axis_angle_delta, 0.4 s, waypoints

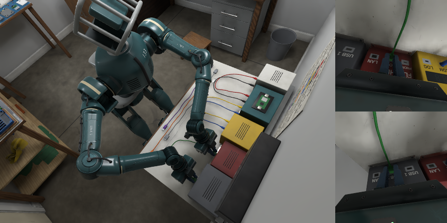R 560 -241 46, 47 0 -88, 1 100 0, 15. L 575 -82 46, 47 0 -88, 1 100 0, 11. Base. Camera 673 -354 982, -39 31 -86, 80 58 -15

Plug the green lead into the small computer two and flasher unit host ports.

right position: 0.1 0.0 0.0; rotation: 0.06 -0.98 -0.21 0.5; gripper: 3.0
left position: 0.0 0.0 0.0; rotation: -0.57 -0.47 0.67 0.3; gripper: 2.6
base: 0.0 -0.1 0.0
